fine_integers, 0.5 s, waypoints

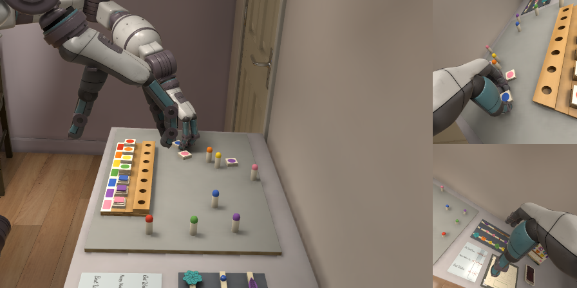R 616 -560 389, 0 0 -100, 100 0 0, 119, tips 21 -14 152, 30 130 154, 6 130 155. L 726 140 32, -1 0 -100, -73 68 1, 29, tips 21 -31 153, 34 -80 155, 9 -81 154. Base. Camera 691 -1271 722, 10 89 -44, 99 -7 8
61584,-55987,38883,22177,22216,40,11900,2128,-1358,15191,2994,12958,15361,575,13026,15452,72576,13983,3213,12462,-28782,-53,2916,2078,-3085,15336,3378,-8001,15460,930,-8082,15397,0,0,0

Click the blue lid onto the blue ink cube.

61626,-55974,38874,22178,22217,36,11900,2124,-1353,15192,2996,12954,15362,572,13023,15453,69945,9356,5934,14314,-27923,-23,1373,2190,-4268,15075,3316,-7546,15288,921,-7710,15320,3,-2,0
